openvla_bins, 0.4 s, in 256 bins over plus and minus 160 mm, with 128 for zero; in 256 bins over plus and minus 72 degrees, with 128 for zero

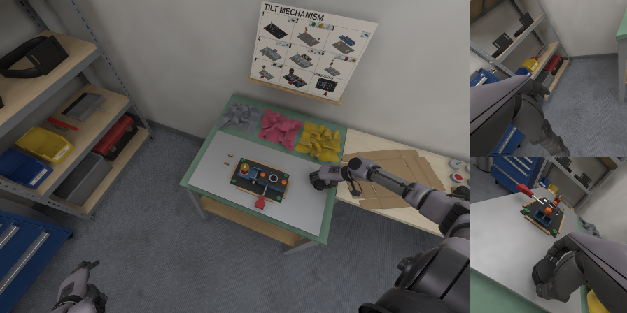R 388 125 926, 0 50 87, -91 -35 21, 45, tips 15 16 124, 23 77 125, 5 76 125, -11 40 64, -27 38 58. L -447 408 664, 0 50 87, 58 71 -41, 96, tips 15 12 123, 26 -105 124, 5 -106 125, -16 -106 122, -40 -102 103. Base. Head -36 60. Camera 1668, 0 -50 -87

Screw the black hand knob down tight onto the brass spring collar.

125 115 106 128 128 127 78 128 130 128 128 125 128 128 125 128 128 128 126 128 128 127 128 128 128 128 128 128 255 128 128 128 128 128 128 128 128 128 128 128 128 128 128 128 128 128 128 128 128
